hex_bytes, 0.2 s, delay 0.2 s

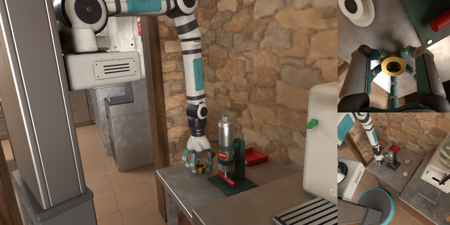R 96 489 926, 0 100 0, -92 0 -39, 57, tips 0 -37 146, 35 -11 146, 21 29 146, -21 29 146, -35 -12 146. Base. Camera 1224, -2 25 97, 100 8 0

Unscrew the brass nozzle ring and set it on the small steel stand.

8087FB60080080080099F8007DD80281B7F38008118178017F28108017CF7F1803800800800
